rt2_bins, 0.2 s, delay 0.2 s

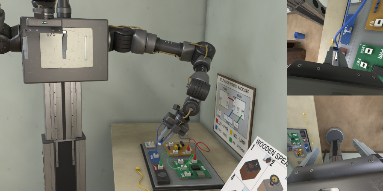R 373 -101 544, 0 0 -100, 0 -100 0, 110. L 260 395 154, -39 -44 -81, 20 82 -54, 15. Base. Camera 1480 -171 640, -91 35 -21, 35 94 2

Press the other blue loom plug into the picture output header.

0 128 128 128 128 128 128 0 129 147 129 141 150 180 255 128 128 128
